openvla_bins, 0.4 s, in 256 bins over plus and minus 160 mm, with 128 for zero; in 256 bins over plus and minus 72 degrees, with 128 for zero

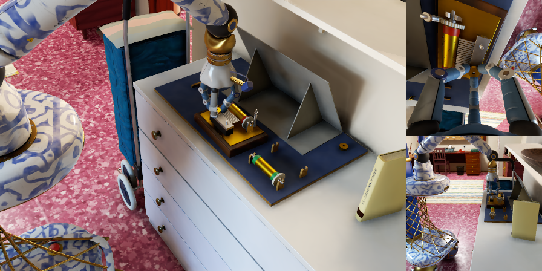R 34 -68 1174, -2 75 66, -95 19 -25, 18, tips 0 -18 146, 14 8 146, -14 8 146. Base. Camera 801, 3 -75 -66

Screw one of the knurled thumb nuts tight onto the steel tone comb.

128 128 128 127 173 168 3 128 129 128 127 127 128 130 127 128 128 128 128
